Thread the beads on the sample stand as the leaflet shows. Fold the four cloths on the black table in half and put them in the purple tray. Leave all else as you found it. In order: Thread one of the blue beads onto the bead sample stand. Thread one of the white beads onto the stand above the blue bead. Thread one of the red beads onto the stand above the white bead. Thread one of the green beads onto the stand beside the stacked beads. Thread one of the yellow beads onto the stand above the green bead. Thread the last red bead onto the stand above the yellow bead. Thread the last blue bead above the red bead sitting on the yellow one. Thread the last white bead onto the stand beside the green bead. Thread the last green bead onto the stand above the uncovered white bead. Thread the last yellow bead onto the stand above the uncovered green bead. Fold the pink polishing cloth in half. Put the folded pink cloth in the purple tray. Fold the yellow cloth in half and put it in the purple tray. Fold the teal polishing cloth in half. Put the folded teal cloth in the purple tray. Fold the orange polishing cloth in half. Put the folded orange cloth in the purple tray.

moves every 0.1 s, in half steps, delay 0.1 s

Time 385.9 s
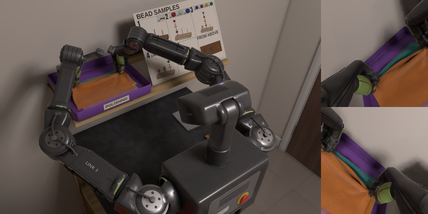C541 R456681522495600504436494577000t515534625i522547624m504547626r487548622l472549609e545660489 L415681495498600505547505412000t516455622i522448626m504455625r487453622l472451609e424666402

R497502507t500502499i500511502r500510500l500509500 L499502504t499510503i500494500m500487501r500492500l500488501
R497500507t501497499i500517501m500514500r500508500l500511500 L501502506t499513503i500492500m500486502r500489500l500492500
R499498506t501497500i500512500m500505500r500506501l501505500 L501500506t500508501i500494500m500493500r500492500l501495499
R499498506t500493500i500510499m500507500r500508500l500508500 L499498504t500507500i500494500m500493500r500492500l501494499
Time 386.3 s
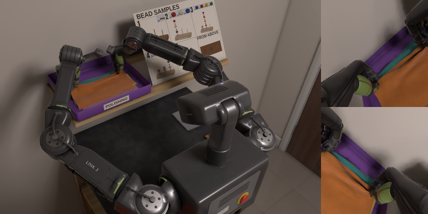C541 R455682524496600504436494577006t515536624i521555627m504558625r488557621l472559609e544661489 L414682496498600505547505412007t515464624i521442626m504442625r487443621l472439610e425667402

R497500507i500504499l500505500 L499498504
R497500507t500494500i500504499m500505500r500507500l500507500 L499498506t500505500i500495500m500495500r500495500l500494500
R497498507t500495501i500504500m500505500r500505500l500505500 L497498507t500505500i500495500m500496500r500495500l500495500
R498498509t500495500i500505500m500505500r500505500l500505500 L497498507t500505500i500495500m500495500r500495500l500495500
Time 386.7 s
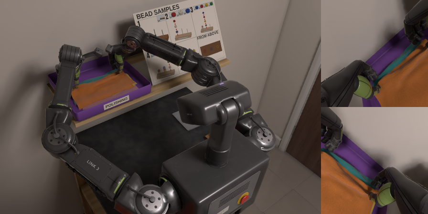C541 R454682526496600504436494577020t515529624i521564625m504565625r488565621l472567609e542661488 L413682497498600505547505412020t515471624i521436626m504435625r487435621l473433609e425667404

R499498506t500497500m500503500 L499498506m500497500l500497500
R500498502 L501498504
hold
hold
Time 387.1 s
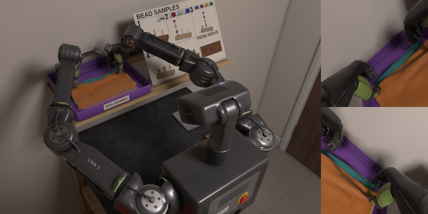C541 R453682527496600504436495577029t515525624i521569625m504569625r488570622l472572609e540661487 L412682499498600505547505412029t515475624i521431626m504431625r487430621l473428609e426666405

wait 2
R504494499 L504494499
R504490499t500499500m500501500r500501500 L504492499t500501500i500499500m500499500r500499500
R504486499 L504486499
R504484499t500498500i500501500m500501500l500501500 L504482497m500499500r500499500l500499500
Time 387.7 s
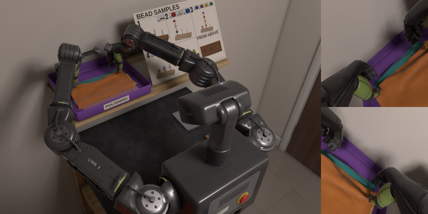C541 R452681527496600504436494577030t515525624i521569625m504569625r488570622l472572609e540661486 L412681499498600505547505412030t515476624i521431626m504431625r487430621l472428609e427666406

R502480500m500501500 L504480497m500499500
R502480500i500501500m500501500r500501500l500502500 L504480499t501501500i500499500m500499500r500499500l500498500
R504480497i500501500 L504480499l500499500
R504482499 L504482499
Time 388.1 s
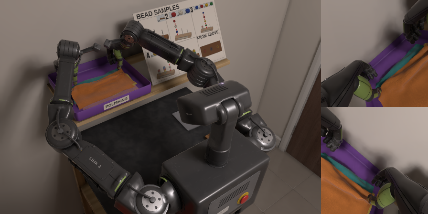C541 R452678528496600504436494577032t515523624i521570625m504571625r488571622l472573609e538659484 L412678499498600505547505412031t515476624i521430626m504429625r487429622l472427609e428664406

R504486499 L504486499t500501500
R504490499 L504490497
hold
hold
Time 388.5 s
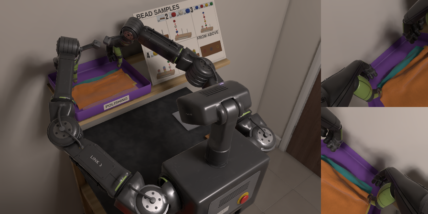C541 R452675528496600504436494577033t515523624i521571625m504571625r488572622l472574609e536658482 L412675499498600505547505412033t515477624i521429626m504429625r487428622l472427609e429663407

hold
hold
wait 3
R505500497
hold
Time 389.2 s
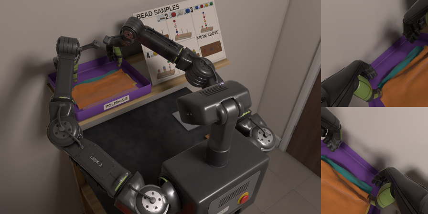C541 R452675528496600504436494577033t515523624i521571625m504571625r488572622l472574609e536658482 L412675499498600505547505412033t515477624i521429626m504429625r487428622l472427609e429663407

L504496499
hold
hold
R509494492t500498500i500501500m500501500r500501500l501501500 L507496495t500501500i500499500m500499500r500499500l500499500
R513492485t500496500i500504500m500504500r500504500l501504500e513492505 L512492487t500504500i500496500m500496500r500496500l500496500
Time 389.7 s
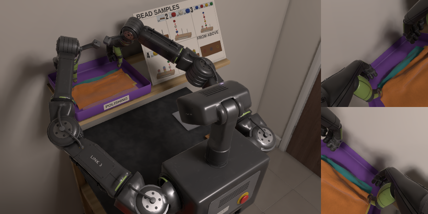C541 R452675528496600504436494577033t515523624i521571625m504571625r488572622l472574609e536658482 L412675499498600505547505412033t515477624i521429626m504429625r487428622l472427609e429662407

R520486478e524488509 L516486476
R524482469t500494500i500505500m500506500r500505500l500505500 L520484469t500505500i500495500m500495500r500495500l500495500
R529480464i500504500r500504500 L524482465502500502500t500504500m500496500r500496500l500496500
R533482461t501495500i500505500m500505500r500505500l500505500 L525484460t500505500i500495500m500495500r500495500l500495500
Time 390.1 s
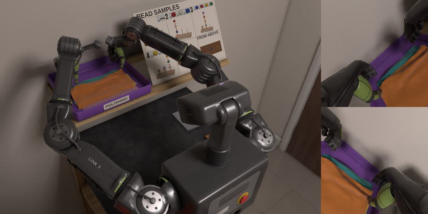C541 R455672523495600504436494577041t514519624i521575625m504575626r487576622l473578609e542655485 L415673495498600505547505412041t515481624i521425626m504425625r487424622l472422609e427662403

R533484461500500502500t501496500i500504500m500504500r500504500l500504500 L527484460t500505500i500496500m500496500r500496500l500496500
R533486459t500495500i500505500m500505500r500505500l500505500 L527486460500500500500t500505500i500495500m500496500r500496500l500496500
R533490461500500500500t500495500i500504500m500504500r500504500l500504500 L527490460t500505500i500495500m500495500r500495500l501497500
R533492459t500495500i500505500m500504500r500505500l500504500 L526492458500500500500t500505500i499495500m500495500r500495500l500496500
